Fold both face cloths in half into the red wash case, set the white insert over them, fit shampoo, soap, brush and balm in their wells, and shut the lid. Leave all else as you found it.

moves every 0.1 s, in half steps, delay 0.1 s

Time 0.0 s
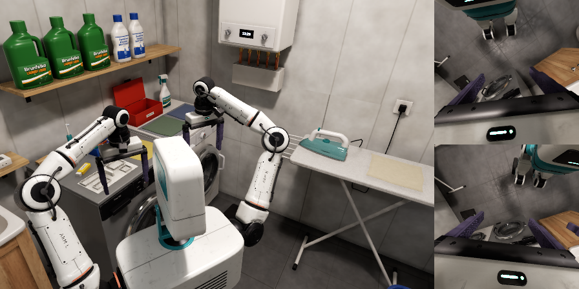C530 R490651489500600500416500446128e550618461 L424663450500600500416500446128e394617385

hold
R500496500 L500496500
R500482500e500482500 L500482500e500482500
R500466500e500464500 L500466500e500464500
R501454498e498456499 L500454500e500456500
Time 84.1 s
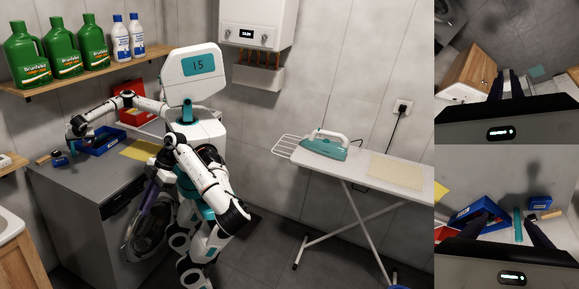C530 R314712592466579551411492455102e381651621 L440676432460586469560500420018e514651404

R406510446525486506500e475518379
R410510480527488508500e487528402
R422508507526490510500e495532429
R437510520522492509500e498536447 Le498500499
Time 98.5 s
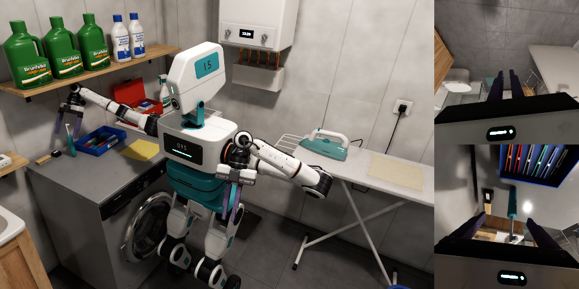C530 R293700600480584450593500462118e374670616 L513676425485586451596500471018e588652445

B551500506
B554500506
B552501506
B545501505
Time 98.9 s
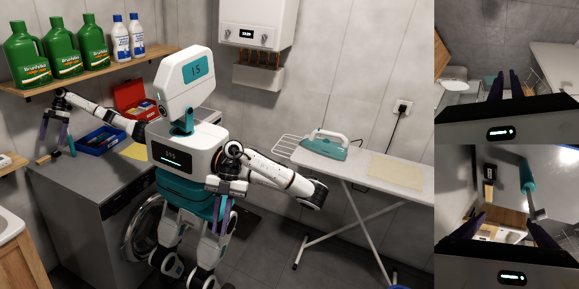C530 R281700579481584450593500464118e362670597 L503676407486586451596500472018e579652430

B532500503
B516500502
hold
hold
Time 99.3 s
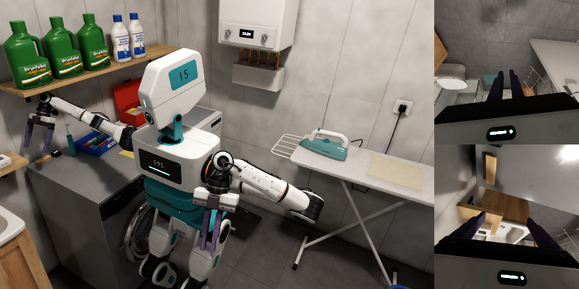C530 R273700564481584450594500465118e354670582 L497676394487587452596500473018e572652418

hold
hold
hold
hold
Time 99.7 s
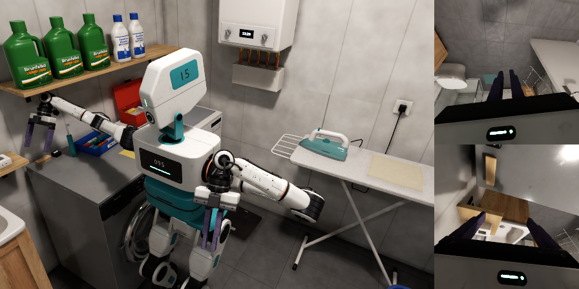C530 R273700565481584449594500465118e354670583 L497676395487586451596500473018e573652418

R492520519507504498500
R484542537516508495500
R485556556522512490500
R489560568522512490500
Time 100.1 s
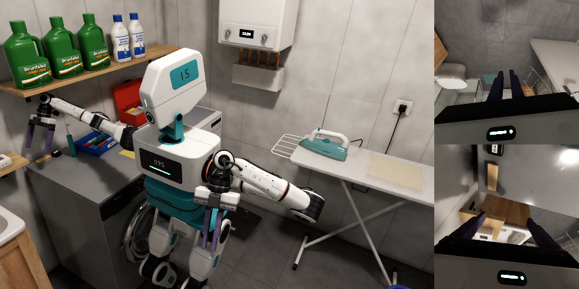C530 R271705568482587455593500462118e353669582 L497676395487586451596500473018e573652418

R498554560517510493500
R503544543511506497500
R503524524506504500500
hold
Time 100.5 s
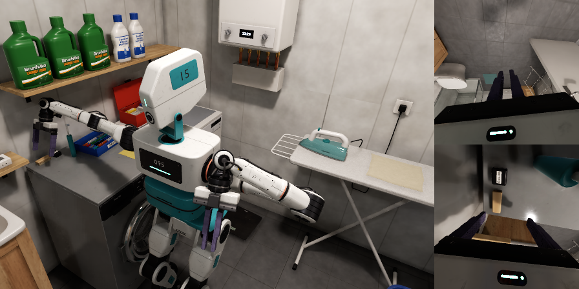C530 R271716580484593467590500456118e352667581 L497676395487586451596500473018e573652418

hold
hold
R499518502500498500500
R499536502
